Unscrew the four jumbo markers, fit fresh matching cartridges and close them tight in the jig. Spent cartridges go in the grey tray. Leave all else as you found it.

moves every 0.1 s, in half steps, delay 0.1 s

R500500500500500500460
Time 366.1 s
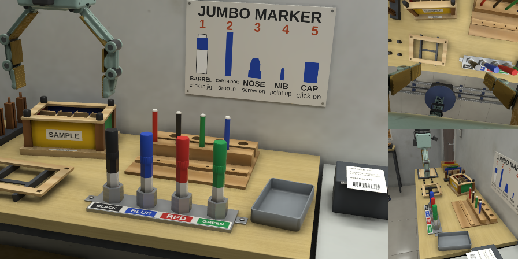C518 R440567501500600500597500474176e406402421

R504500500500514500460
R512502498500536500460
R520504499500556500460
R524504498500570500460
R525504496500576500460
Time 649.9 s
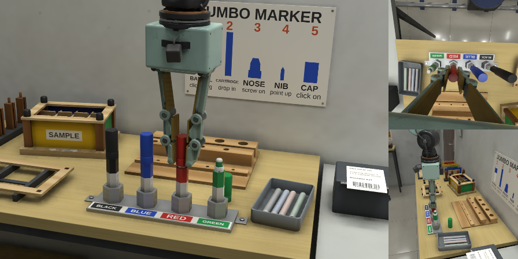C518 R498591488500600500409500541023e444423425

hold
R500500500500500500500
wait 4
R500500500500500500510
hold
hold
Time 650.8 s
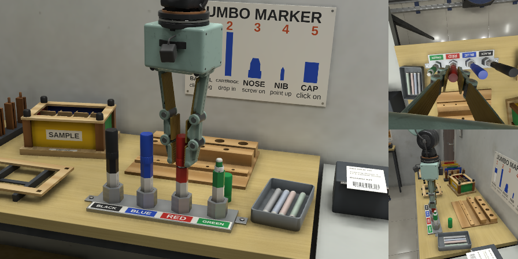C518 R498591488501600500411501546023e444423425

hold
R500502500501484502500
R500504500501456502500
R500504500500434500500
R498502501500424500500
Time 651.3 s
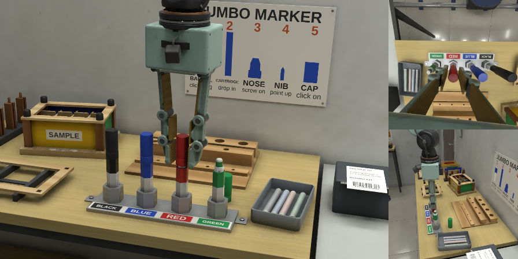C518 R498592488500600500405500532033e444423425

R498500501500420500500
R500500500500420500500
R500500500500420500500
R500500500500420500500
R500500500500420500500
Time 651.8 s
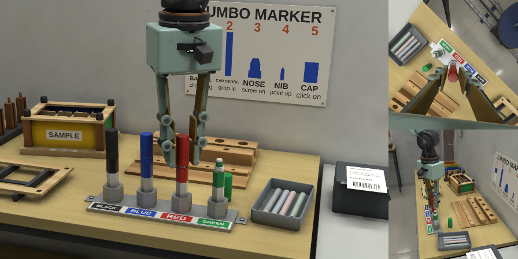C518 R498592488500600500409500459033e444423425

R500500500500420500500
R500500500500420500500
R500500500500420500500
R500500500500418500500
R500500500500418500500
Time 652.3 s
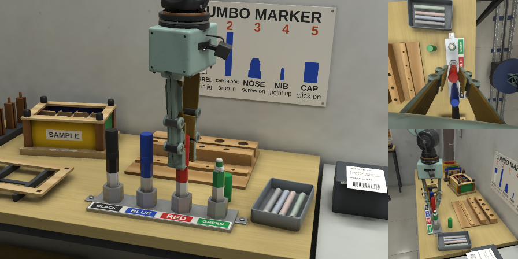C518 R498592488500600500463500407033e444423425

R500500500500420500500
R500498500500420500500
R500498500500420500500
R500500500500420500500
R500500500500420500500
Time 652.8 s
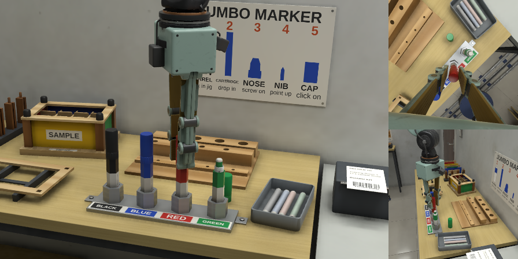C518 R498591488500600500539500408033e444423425

R500500500500420500500
R500500500500420500500
R500500500500420500500
R500500500500420500500
R500500500500418500500
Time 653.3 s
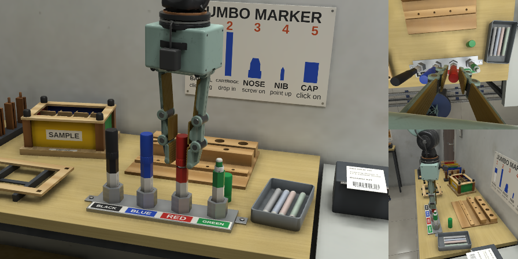C518 R498592489500600500592500461033e444423425

R500500500500420500500
R500500500500420500500
R500500500500420500500
R500500500500420500500
R500500500500420500500
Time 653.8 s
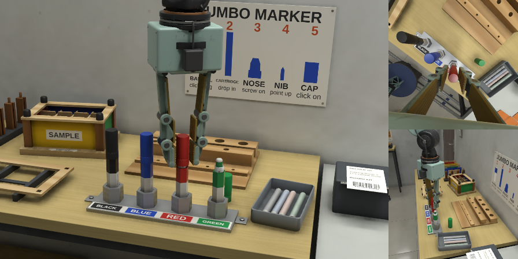C518 R498592489500600500593500536033e445423425

R500498500502420499500
R500500500500418500500
R500500500500418500500
R501500502500420500500
R500500500500420500500
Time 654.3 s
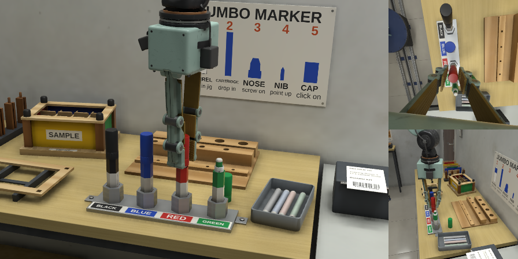C518 R498591489500600500541500591033e444423425

R500500500500420500500
R500500500500420500500
R500498500500420500500
R500500500500420500500
R500500500500436500500
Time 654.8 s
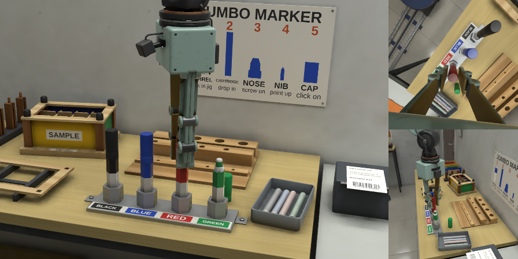C518 R498591489500600500466500594033e444423425

R500500500500468500500
R500500500500492500500
hold
hold
R500500500500500500467
hold
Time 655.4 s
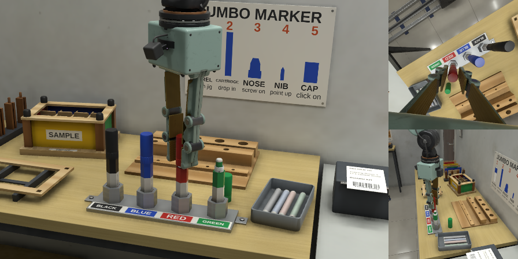C518 R498591489500600500440500580033e444423425

hold
hold
hold
hold
R500500500500516500500
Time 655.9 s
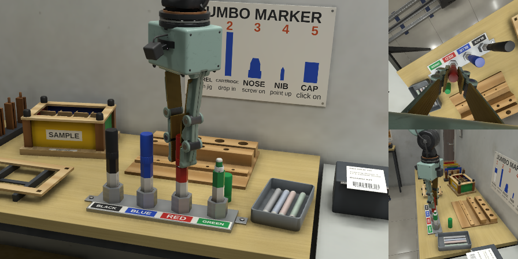C518 R498591489500600500440500580023e444423425

R500500500500548500500
R500500500500572500500
R500500500500580500500
R500500500500580500500
R500500500500580500500
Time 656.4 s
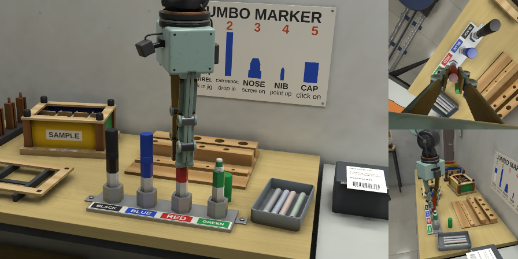C518 R498591489500600500483500598023e444423425

R500500500500580500500
R500500500500580500500
R500500500500580500500
R500500500500582500500
R500500500500580500500
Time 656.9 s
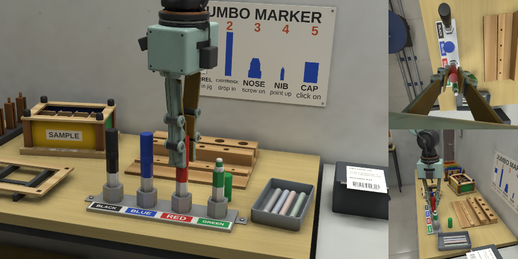C518 R498591488500600500556500583023e444423425

R500500500501580502500
R500500500501580502500
R500500500500580500500
R498500501500580500500
R498500501500582500500
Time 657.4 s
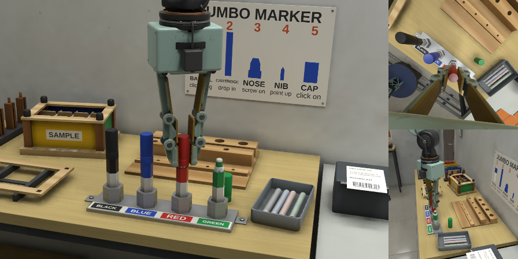C518 R498591488500600500598500520023e444423425

R500500500501580502500
R500500500501580502500
R500500500501580502500
R498500501500580500500
R500500500500580500500
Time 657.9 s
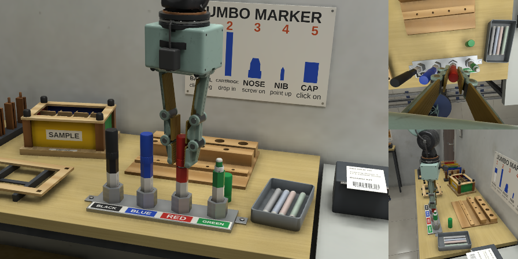C518 R498592488500600500584500446023e444423425

R500500500503582501500
R500500500503582501500
R500500500501580502500
R498500501501580502500
R498500501502580499500
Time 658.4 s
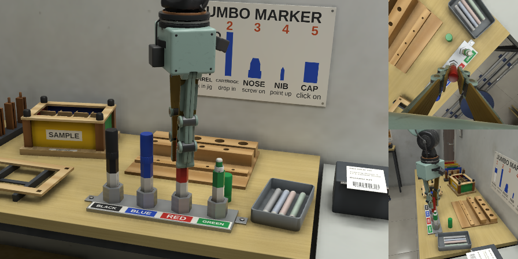C518 R498592488500600499522499403023e444423425

R498502501502580499500
R501502502501580502500
R501502502501580502500
R500502500502580499500
R500502500502580499500
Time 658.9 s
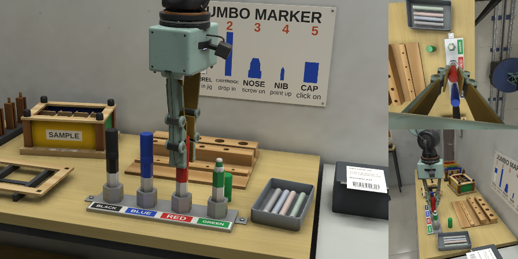C518 R498592488500600499448499415023e444423426

R500502500502580499500
R500502500500580500500
R500502500500580500500
R500502500502582499500
R500502500502580499500
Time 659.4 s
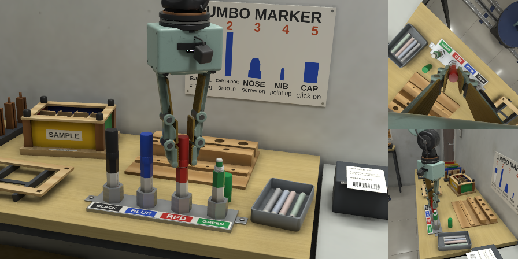C518 R498592488500600499403500475023e444423426

R500502500500580500500
R501502502500580500500
R500502500500560500500
R500502500500526500500
hold
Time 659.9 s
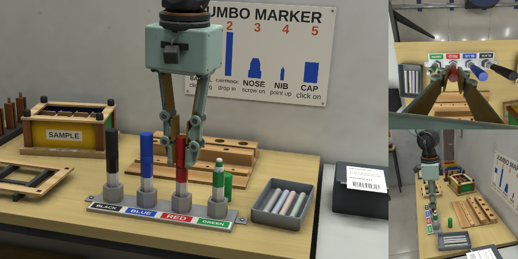C518 R498592488500600500410500544023e445423425

R500502500500500500500
R500502500500500500510
hold
hold
hold
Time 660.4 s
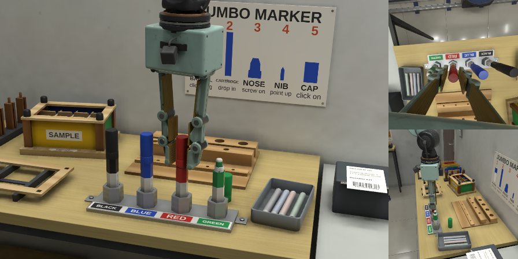C518 R498592488500600500411500546034e445423425

hold
R500500500500478500500
R500498500500446500500
R500498500500424500500
R500500500500418500500
R500502500500420500500
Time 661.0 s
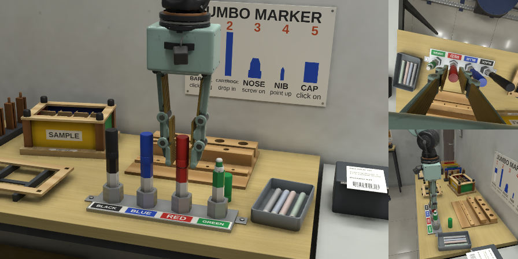C518 R498592488500600500401500513034e445423425

R500500500500420500500
R500500500500420500500
R500500500500420500500
R500500500500420500500
R500500500500420500500
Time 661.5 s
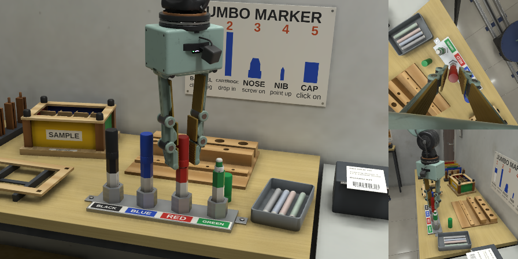C518 R498592488500600500420500440034e444423425

R500500500500418500500
R500500500500420500500
R500498500500420500500
R500500500500420500500
R500500500500420500500
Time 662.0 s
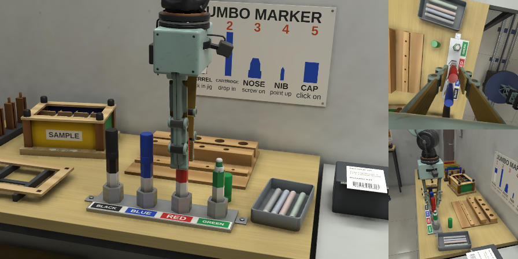C518 R498592488500600500484500401034e444423425

R500500500500420500500
R500500500500420500500
R500500500500418500500
R500500500500418500500
R500500500500420500500
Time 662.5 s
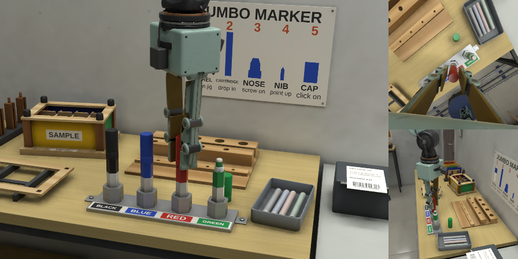C518 R498592488500600500558500418034e444423425

R500500500500420500500
R500500500500420500500
R500500500500420500500
R500500500500420500500
R500500500500420500500
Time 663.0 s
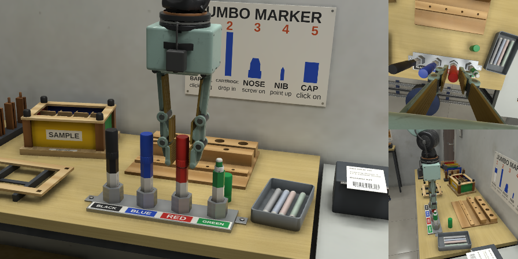C518 R498592488500600500598500482034e445423425

R500500500499420498500
R500500500499420498500
R498500501500420500500
R500500500500420500500
R500500500500420500500
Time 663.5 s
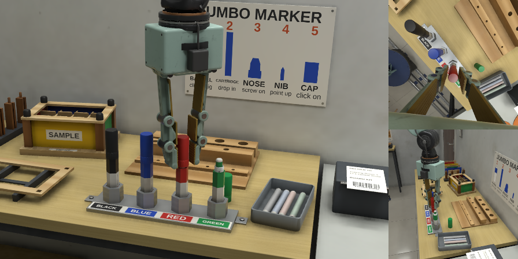C518 R498592488500600500583500556034e444423425

R500500500500420500500
R500500500500418500500
R500500500500418500500
R500500500500420500500
R500500500500420500500
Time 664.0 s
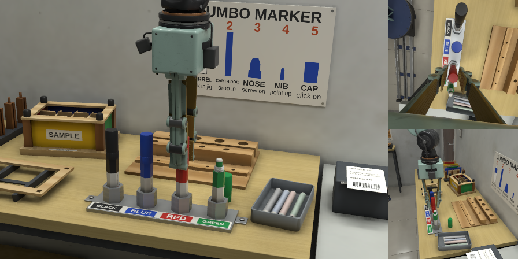C518 R498592488500600500520500598034e444423425

R500500500500420500500
R500500500500420500500
R500500500500422500500
R500500500500448500500
R500500500500480500500
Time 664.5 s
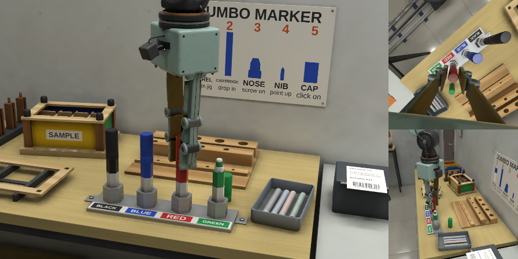C518 R498592488500600500447500585034e444423425

hold
hold
R500500500500502500466
hold
hold
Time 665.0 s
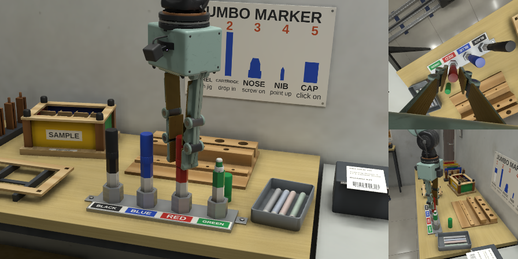C518 R498592488500600500440500580033e444423425

hold
hold
hold
R500500500500512500500
R500500500500544500500
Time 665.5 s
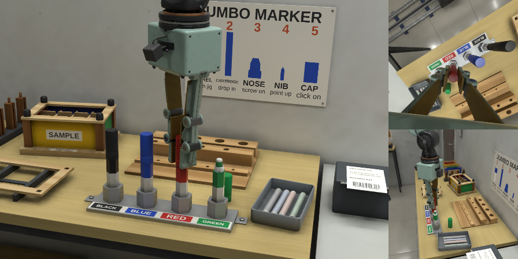C518 R498592488500600500441500581023e444423425

R500500500500570500500
R500500500500580500500
R500500500500580500500
R500500500500580500500
R500500500501580502500
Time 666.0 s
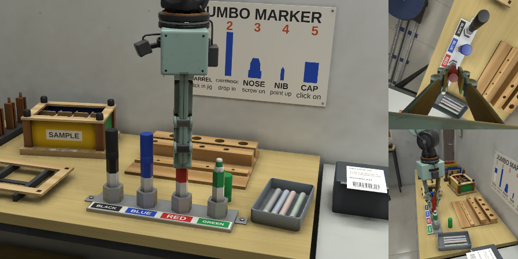C518 R498592488501600500504500600023e444423425

R500500500501580502500
R500500500500582500500
R500500500500580500500
R500500500500580500500
R500500500501580502500
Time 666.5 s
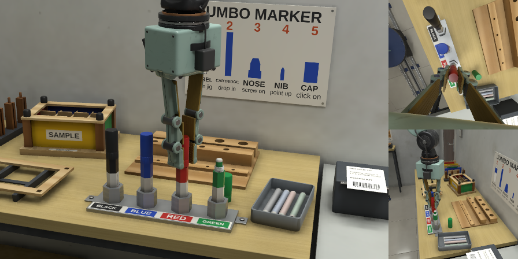C518 R498592488501600500572499569023e444423425

R498500501501580502500
R500500500500582500500
R500500500500582500500
R500500500501580502500
R500500500501580502500
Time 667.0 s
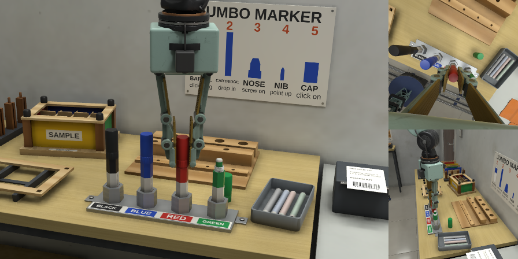C518 R498592488501600500600499498023e444423425

R498500501500580500500
R498500501500580500500
R500500500501580502500
R500500500501580502500
R500500500501580502500
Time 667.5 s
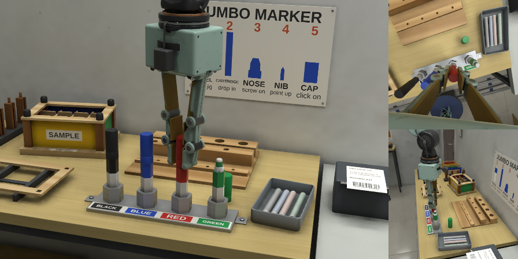C518 R498592488500600500571500429023e444423426

R498500501500580500500
R500500500500580500500
R500500500503580501500
R500500500503580501500
R500500500500580500500
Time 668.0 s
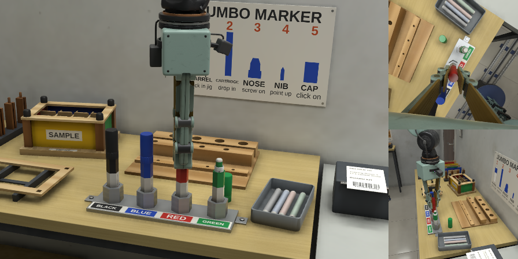C518 R498592488500600500501500400023e444423426

R499500503500580500500
R498500501502580499500
R500500500502580499500
R500500500503582501500
R501500502501582502500
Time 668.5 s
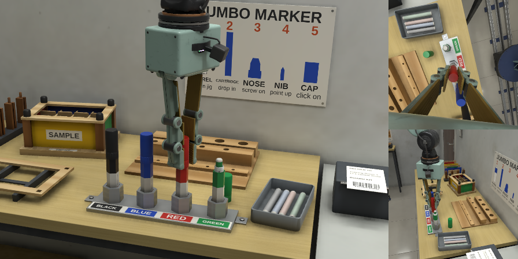C518 R498592488500600500431500428023e444423426

R500500500500580500500
R500500500500580500500
R500502500502580499500
R500502500500580500500
R500502500500580500500
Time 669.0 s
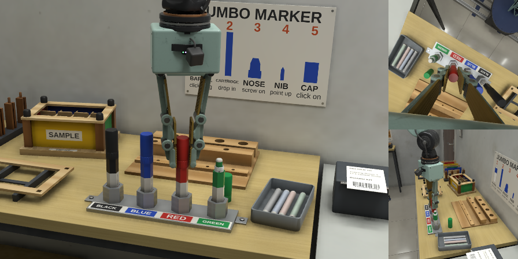C518 R498592488500600500400500496023e445423425

R500502500500580500500
R500502500500562500500
R500502500500530500500
hold
hold
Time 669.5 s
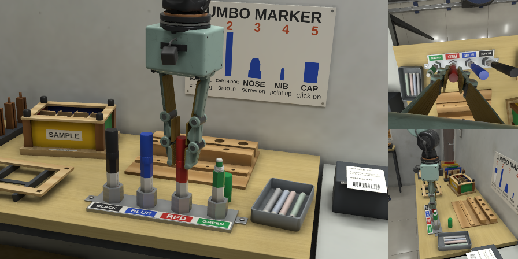C518 R498592488500600500412500547023e445423425

R500502500500498500510
hold
hold
hold
hold
hold
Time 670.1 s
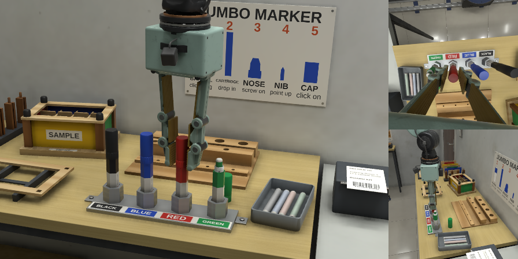C518 R498593488500600500411500546034e445423425

R500498500500496500500
R500498500500468500500
R500500500500438500500
R500500500500424500500
R500500500500424500500
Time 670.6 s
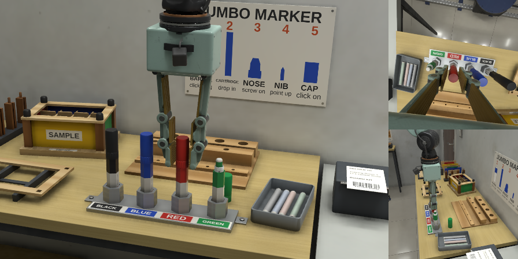C518 R498592488500600500401500516034e445423425

R500500500500424500500
R500500500500424500500
R500500500500424500500
R500500500500424500500
R500500500500424500500
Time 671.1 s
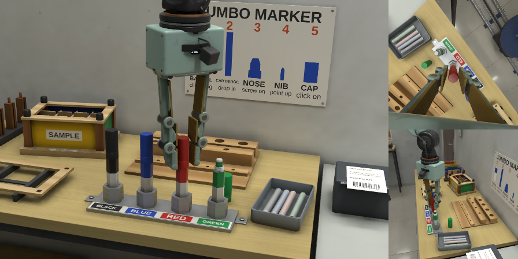C518 R498592488500600500416500446034e445423425

R498500501500424500500
R498500501500424500500
R500500500500424500500
R502500499500424500500
R500498500500424500500
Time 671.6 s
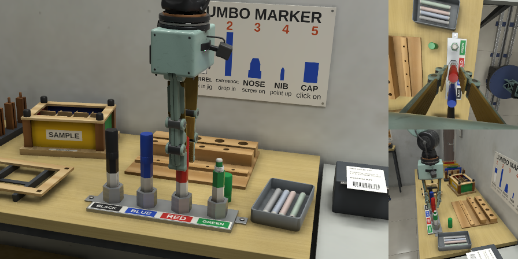C518 R498592488500600500473500404034e445423426

R500500500500426500500
R500500500500426500500
R500500500500424500500
R500500500500428500500
R500500500500456500500
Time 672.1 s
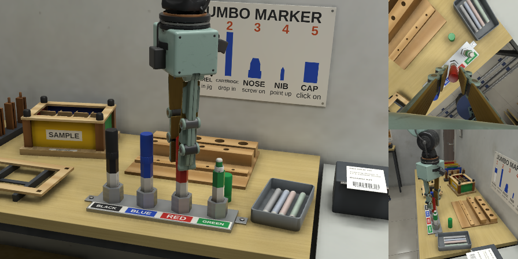C518 R498592488500600500544500410034e445423425

R500500500500486500500
hold
hold
R500500500500500500466
hold
hold
